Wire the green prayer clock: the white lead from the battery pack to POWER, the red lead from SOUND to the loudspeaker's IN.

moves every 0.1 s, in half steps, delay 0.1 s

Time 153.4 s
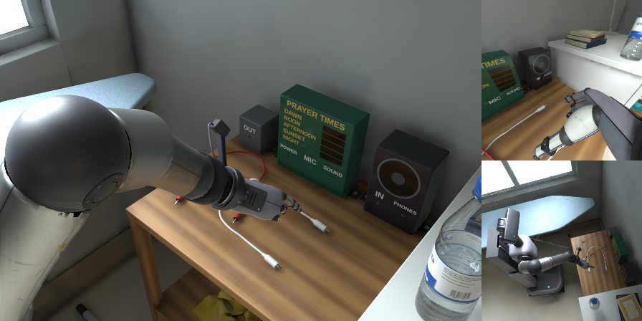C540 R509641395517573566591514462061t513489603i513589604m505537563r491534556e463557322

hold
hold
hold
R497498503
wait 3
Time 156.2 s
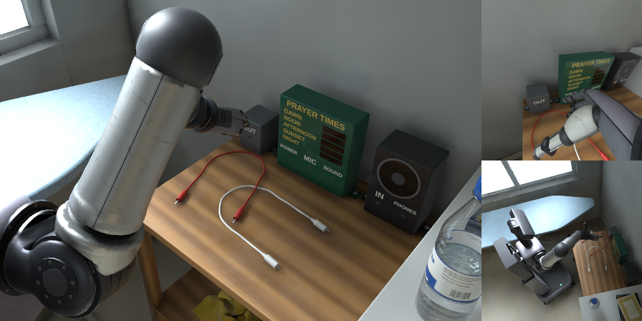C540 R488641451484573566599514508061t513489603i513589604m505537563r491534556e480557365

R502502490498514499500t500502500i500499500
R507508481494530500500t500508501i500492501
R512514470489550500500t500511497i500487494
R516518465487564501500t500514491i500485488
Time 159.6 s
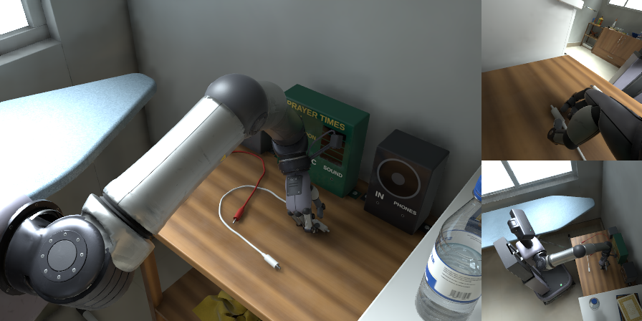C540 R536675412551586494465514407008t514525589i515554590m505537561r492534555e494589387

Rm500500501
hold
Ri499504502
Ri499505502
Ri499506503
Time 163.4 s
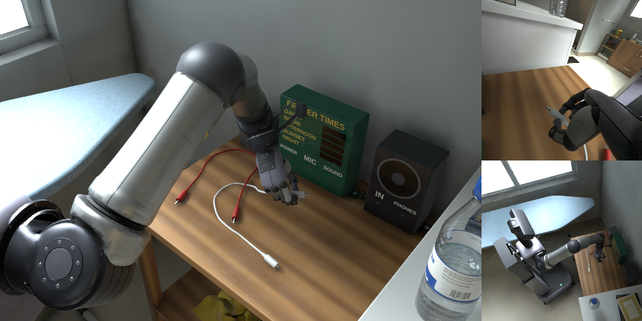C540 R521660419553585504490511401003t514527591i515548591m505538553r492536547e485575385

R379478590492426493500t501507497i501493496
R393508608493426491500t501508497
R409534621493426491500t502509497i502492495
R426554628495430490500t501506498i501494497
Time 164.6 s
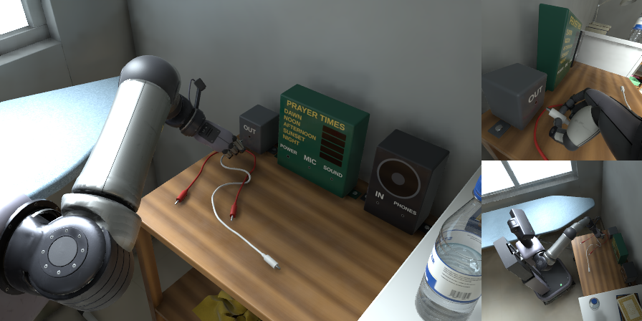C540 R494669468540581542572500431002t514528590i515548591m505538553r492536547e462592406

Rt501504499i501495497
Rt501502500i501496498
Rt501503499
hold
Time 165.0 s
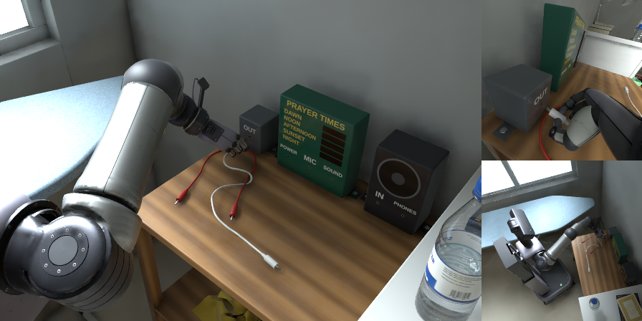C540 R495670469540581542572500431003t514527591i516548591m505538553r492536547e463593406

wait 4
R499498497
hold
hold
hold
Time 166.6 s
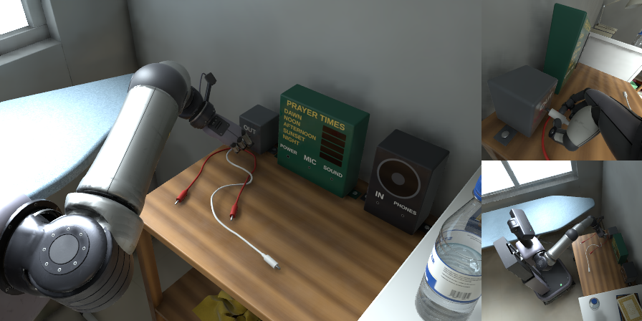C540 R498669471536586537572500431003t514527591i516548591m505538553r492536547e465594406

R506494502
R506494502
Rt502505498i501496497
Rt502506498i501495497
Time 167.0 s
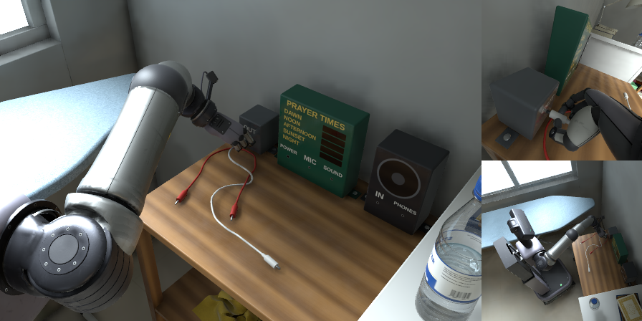C540 R498668471536586537572500431003t514527591i516548591m505538553r492536547e465595406

Rt502508496i501494497
Rt502509496i501493497
Rt502510495i501492496
hold
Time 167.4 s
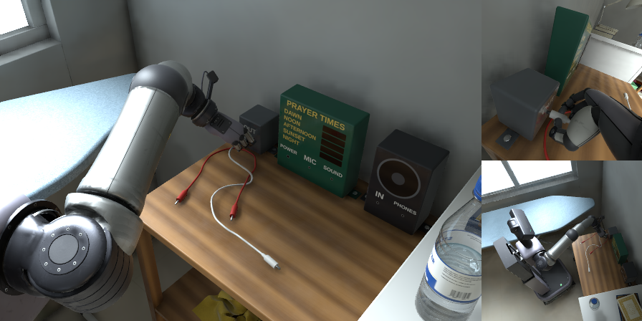C540 R499668471536586537572500431002t514528590i516548591m505538553r492536547e465595406

R499500502500502500500t502516492i502487492
R499502502500506500500t504521487i504482487
R499502502500508500500i504481487
R499502502500510500500t504521486i504481486
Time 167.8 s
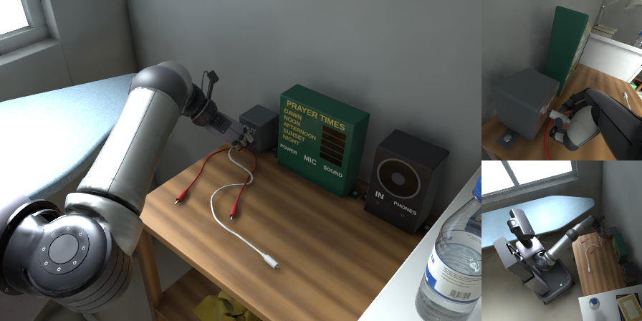C540 R498668471537586537571500430002t514528590i516548591m505538553r492536547e465596406

R501500503
R502498505
R506498511
R509498514
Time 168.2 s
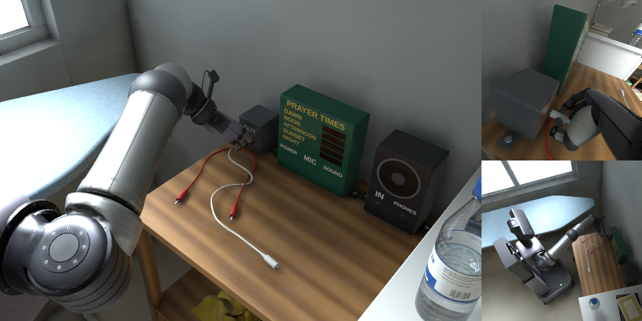C540 R498668472538586535569499427001t514529590i515548592m505538553r492536547e464598407

R512498518
R513498520
R515500521t505521487i505479485
hold
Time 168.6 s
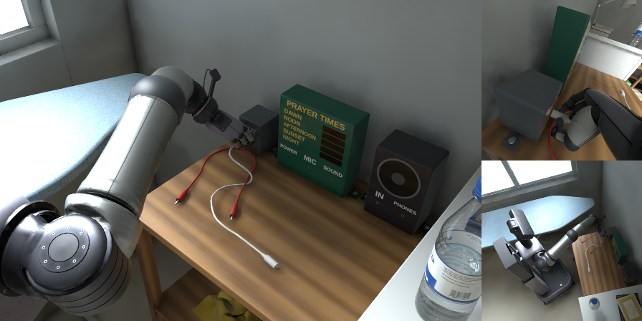C540 R499668473538586535568499427001t513530589i515549592m505538553r492536547e464600408

R508500512
R505500504
R501500498
R498498493502500501500
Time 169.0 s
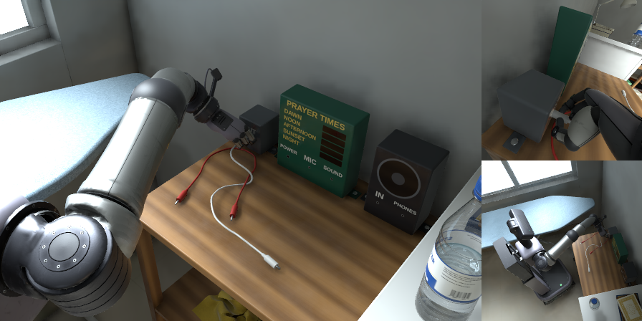C540 R500668474538586535568499427000t512530589i515549592m505538553r492536547e464602408

R497498492
R498498493
Rt504520488i504481486
Rt504521486
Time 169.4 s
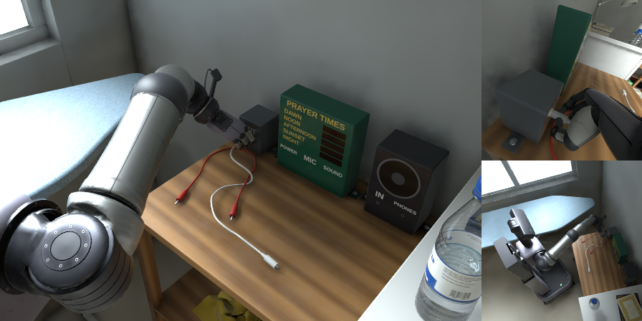C540 R500668473538585536569500427001t513529590i515548592m505538553r492536547e465599407

Ri505480484
Rt504522485
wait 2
Rt502512494i502489494
Rt501500500i500499500
Rt500498500i499501500
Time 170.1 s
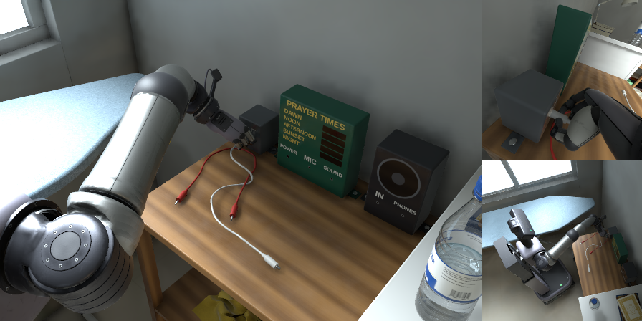C540 R500668473538586536568500427001t513529590i516548592m505538553r492536547e465599407

Rt500497500i499503500
R498500499t500497499i499504499
Rt500493499i499509499m500499502r500499502
Rt500489500i498511499m500500505r500499504
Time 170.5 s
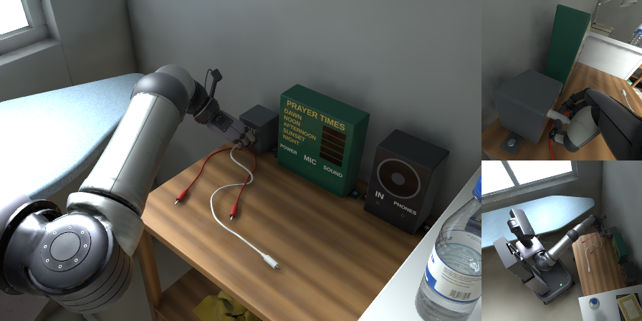C540 R500668473538586535568500427006t513526590i516550592m505538553r492536547e465599407

Rt501493501m500500505r500499504
Ri499504500m500500505r500499505
Rt501501500m500500505r500499504
R492484493r500499504
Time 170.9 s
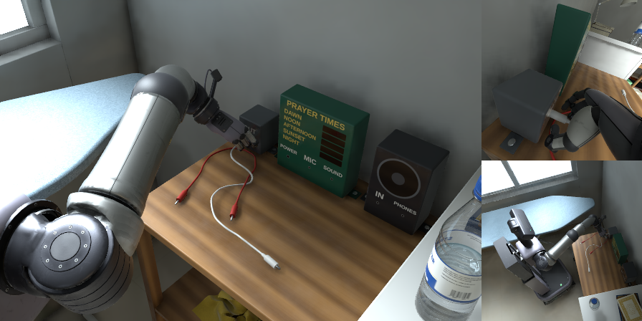C540 R500668473538586536568500427019t514517591i514561591m505537558r492535552e465599407

R482460480e494452489
R474440457500512500500m500500501e492432482
R471434431497532501500e492428476
R476446409496556505500
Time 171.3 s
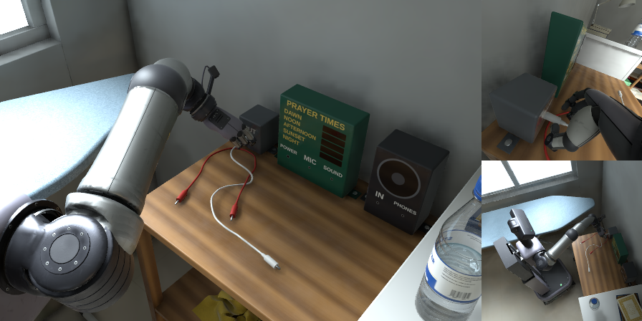C540 R498664470538586535568500426018t514518590i514561592m505537562r492534555e464593406

R484466399495574507500
R492484394496584509500
R497494393496588509500
R499500392496590509500
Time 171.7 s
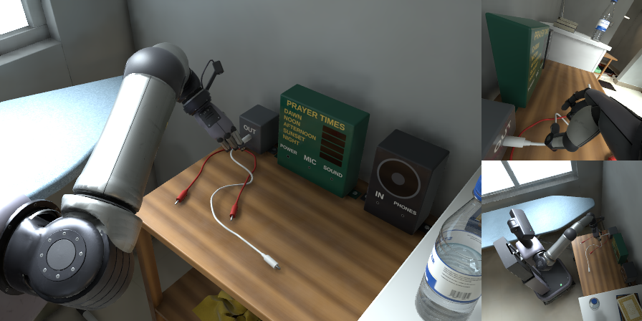C540 R495657455545587520539501408018t514518590i514561592m505537562r492534556e466586403

R501502389497592507500
R506506382500592506500
R511512373500592504500
R520520362498590499500e570472442
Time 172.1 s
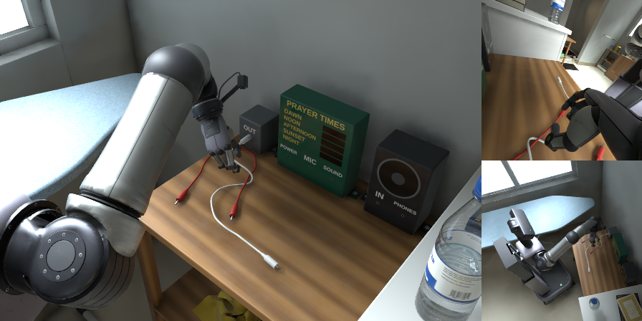C540 R496658437545589497491501400018t514518590i514561592m505537562r492534556e474584399

R527528354495586496500
R534534352493576491500e582486429
R539540358491566490500e580496428
R536540375489552489500e567502438
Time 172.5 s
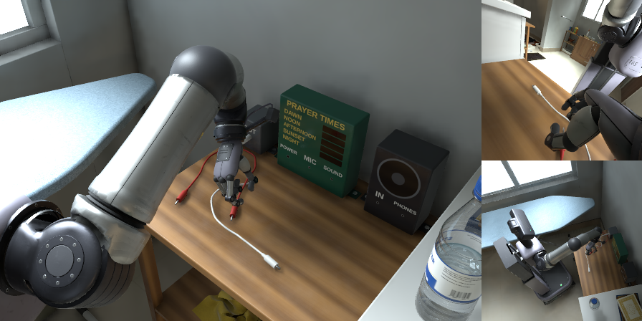C540 R500662414540588476446501416018t514518590i514561592m505537562r492534556e485580389

R530534396489542489500
R520524426492528493500
R511512457
hold
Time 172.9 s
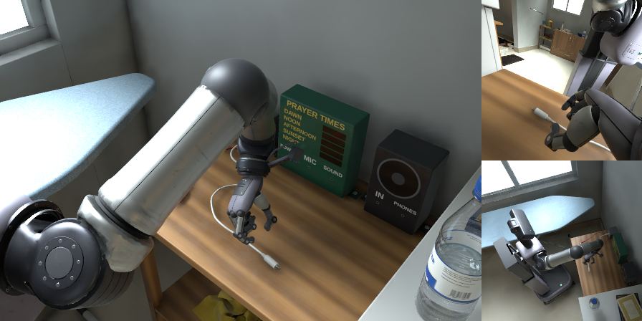C540 R505668396537585461427501432018t514518590i514561592m505537562r492534556e495580380

R500500494498502499500
hold
hold
hold
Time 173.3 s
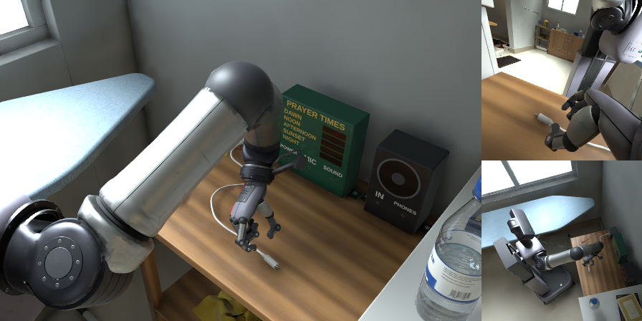C540 R506668393536584459425500434018t514518590i514561592m505537562r492534556e496580379

hold
R508512490t500502500i500498500
R515526482500502500500t500508498i501492497m500500499r500500498
R520538476t500503499i500497499m500499500r500500499
R520542478500504500500t500508498i501492497m500500498r500500498
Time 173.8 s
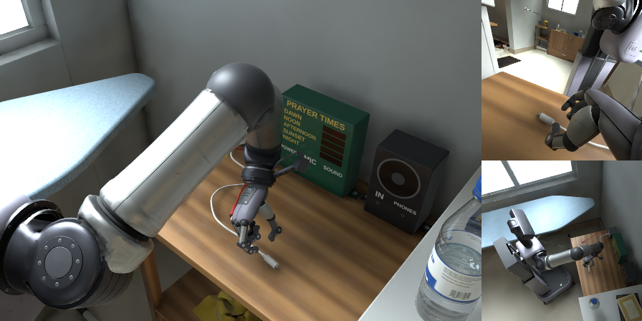C540 R507670392536584459425500434015t514520590i514558591m505537562r492534555e496581379

R513538484t500498501i500500501m500500501r500500501
R506530490t501503499i501495499m500500499r500500499
R502520494t500496501i499504502m500500501r500500502
Rt500497501m500500501r500500501
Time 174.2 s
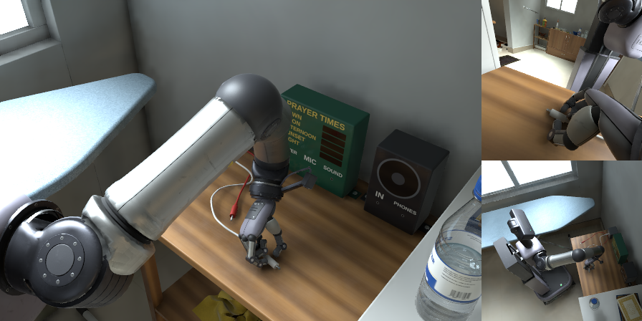C540 R510676389535584458424500436009t514524590i515554590m505537561r492534554e499585380

hold
hold
Ri500502501m500500502
Rt499498501m500500503
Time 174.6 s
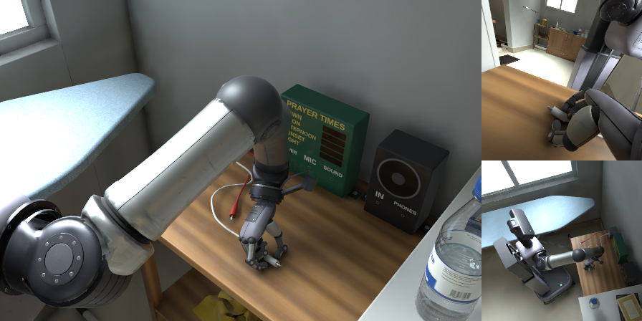C540 R510677389535584458423500436011t515523590i514556591m505536561r492534555e499586380

Rt499497501i499503501
R500502500t500503501i500496501m500501502
hold
R502502501
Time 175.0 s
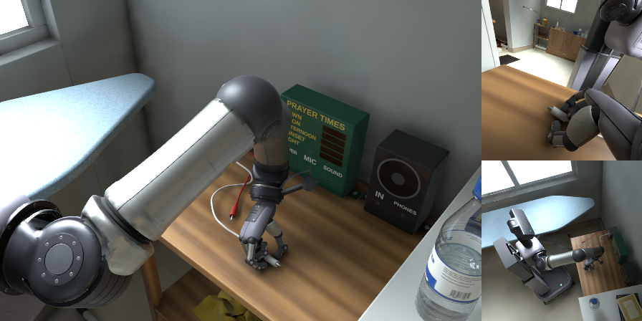C540 R510677389535584458423500436012t515522590i514557591m505536561r492534555e499586380

Rt500503500i501495500m500500501
Rt500503500i501495500
Ri500499500
Rt499503500i499501500
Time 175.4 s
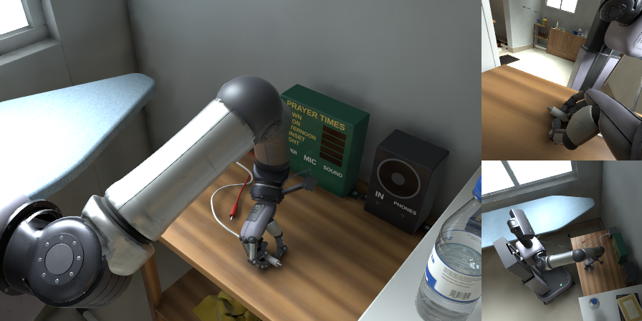C540 R510677390535584458423500436005t515526591i515551592m506536562r492534555e499586380

hold
Rt500503500
Rt499499500i500499500
Rt500503498i501495498m499500500r500500499
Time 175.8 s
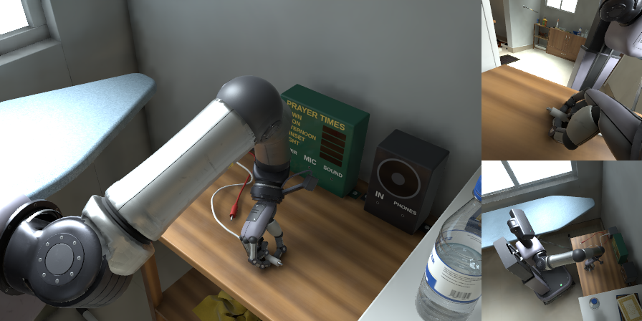C540 R510677390535584458424500436003t515528591i515551592m506536562r492534555e499586380

Rt500507496i501492496m500500498r500500497
Rt501509495i502490495m500500497
R498500499
R498496499m500500497r500500498
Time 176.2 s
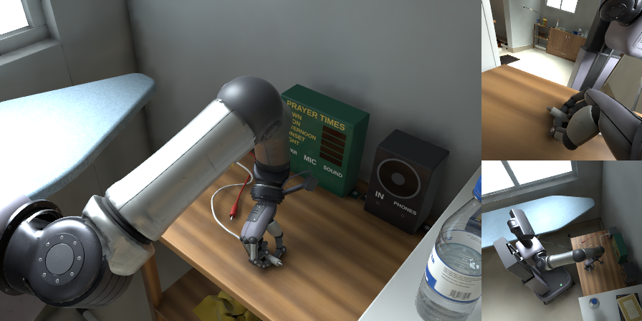C540 R510677390535584458423500436001t515529590i515549591m505536560r492534553e499586380

R498488499r500500498
R498476499t500505498i501495498m500500497r500500498
R498466499t499503499i500497499r500500498
R498460499m500500497r500500498
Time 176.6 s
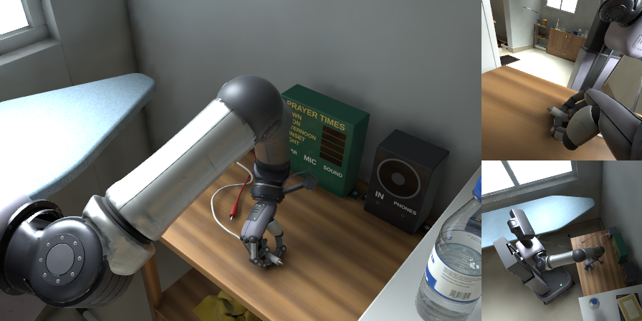C540 R510676389535584458424500436001t515529589i516549591m505536557r492534551e499585379

R498456499r500501498
R498462499m500501498
hold
hold
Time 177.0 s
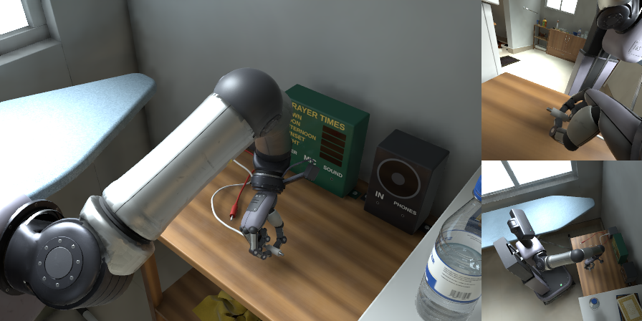C540 R510670389535584458424500436002t514529590i515549591m505537554r492535549e498581377

Rt501504499r500501499
hold
hold
hold
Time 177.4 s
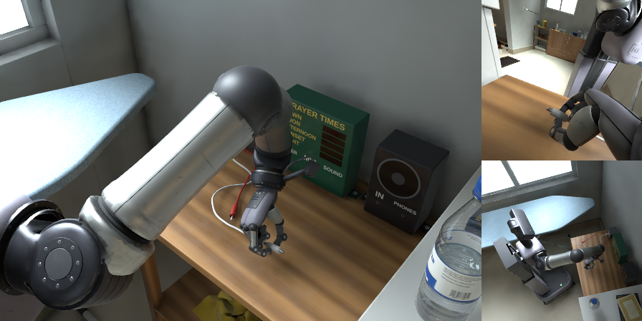C540 R510668389535584458423500436002t515528590i515549591m505537553r492535548e498580376

hold
R497498501
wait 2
R496492516502486501500
R496488531505470504500
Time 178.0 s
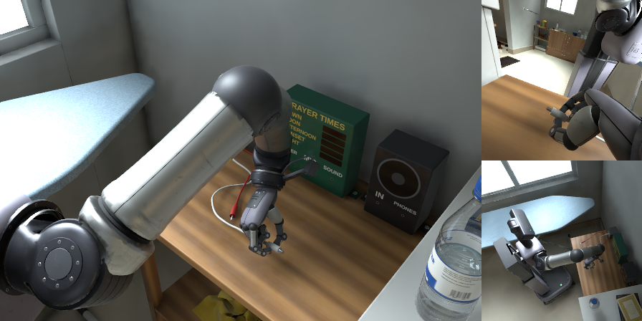C540 R510668390535584458424500435002t515528590i515549591m505537553r492536548e498580376

R495480552508450507500
R493474566509436510500
R494472575507426509500
R496472582506420511500
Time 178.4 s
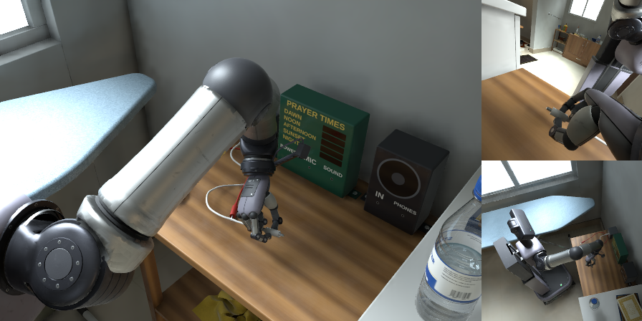C540 R510666398541587472444500417002t515528590i515549591m505537553r492536548e495579379

R495478584503418508500
R496484587502416505500
R493492588500416500500
R495500588500416496500
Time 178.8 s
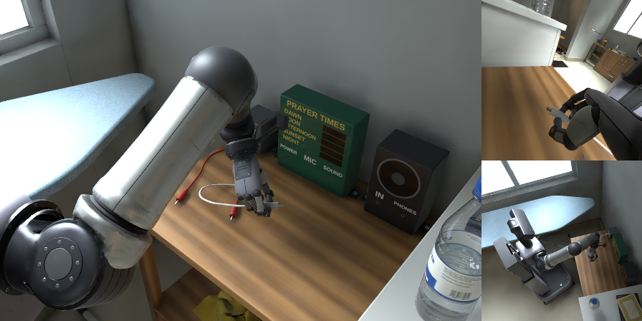C540 R510663412545589494486500401002t515528590i515549591m505537553r492536548e490577383

R494510586502418490500e454498536
R494518586503418486500t500505498
R495524584507418483500t500506497i501495498
R501526586509420482500t500507497i501494498
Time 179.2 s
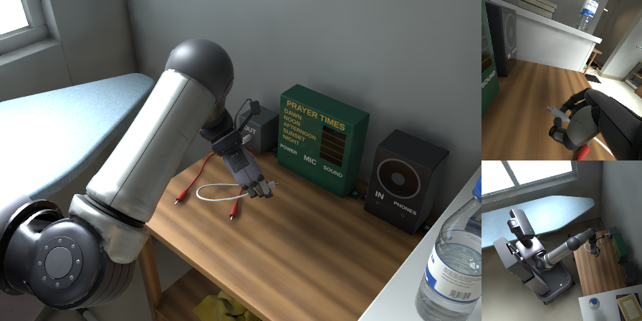C540 R510664427547587516531500405002t515529590i515549591m505537553r492536548e483577389

R514526589508430484500t501507496i501493497
R532526594510444487500t501508496i501492496r500501499
R542522583506466491500t502509495
R545516567504482495500i502492496
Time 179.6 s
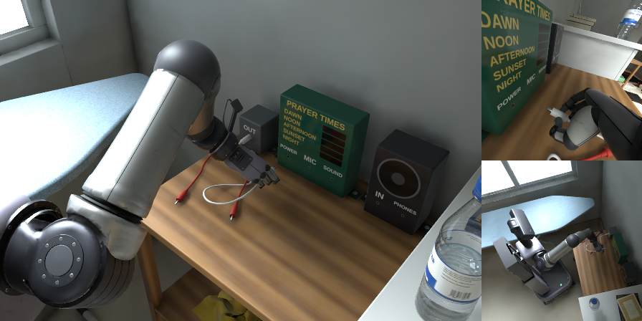C540 R512669442545582537564500423001t514529590i515549591m505537553r492536547e478579393

R533508541t501509496i502491496
hold
Rt501508497i501492496
Rt501505498i500495497
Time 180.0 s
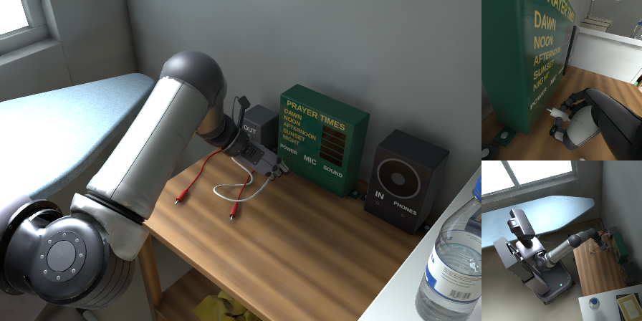C540 R517670450544581540567500426001t514530590i516549592m505537553r492537547e479585396

R500498500t501504499i500496498
hold
Rr500499501
hold
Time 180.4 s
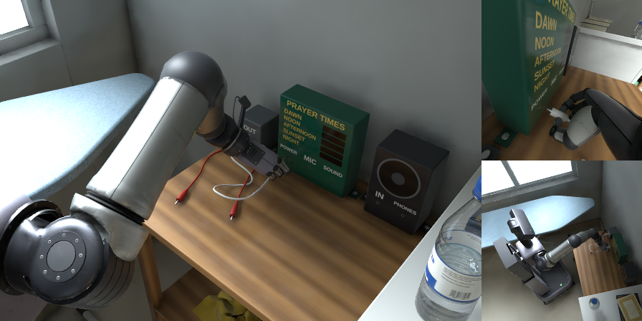C540 R518670450544581540567500426002t514529590i516549592m505537553r492537547e479585396

hold
R501496503494502509500
R504494506488504515500
R505494509487506516500
R505496509489504511500
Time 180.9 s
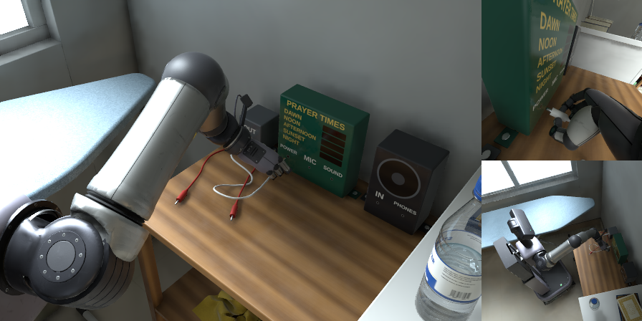C540 R518670450541583537567500425002t514529590i516549592m505537553r492536548e480585396

R507496509
R507496509
R505494509
R503494510
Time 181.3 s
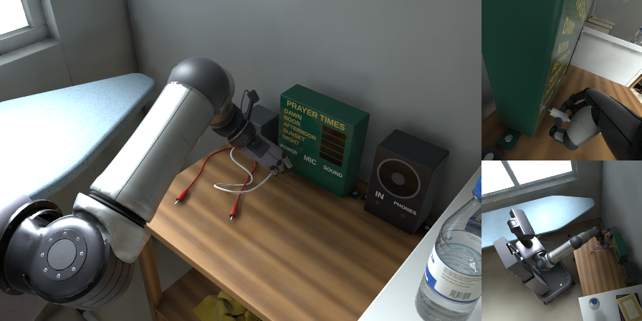C540 R519670451538587533565500424002t514529590i516549592m505537553r492536548e481587396

R501492509
R501492509t501506497i500494497
Rt502507497i501493497
Rt502508497i501492496r500501499
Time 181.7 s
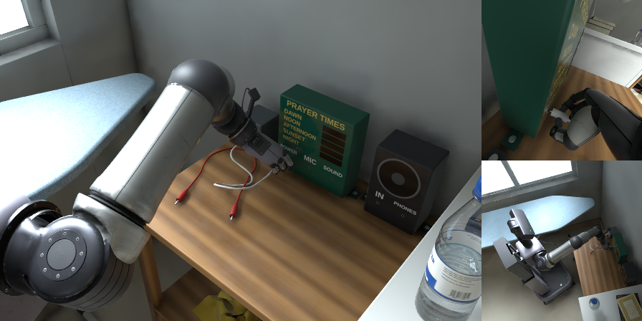C540 R520669452538587533565500424002t514529590i515549592m505537553r492536548e481588397

Rt502508497
Rt502509496i502490495
hold
hold
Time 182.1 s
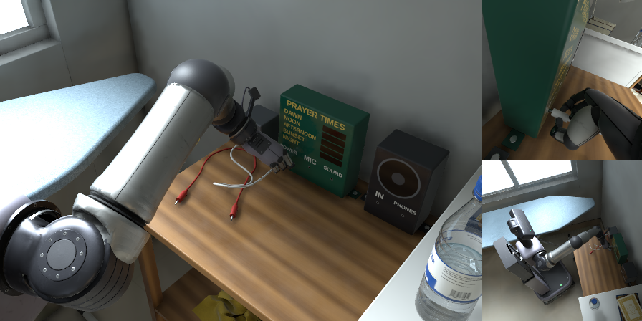C540 R520669453538587533565500424001t513530590i515549592m505537553r492537547e481588397

Rt503515492i502485491r500499501
Rt504520487i504481486
Ri504480486
R500494504t505520487i504480485
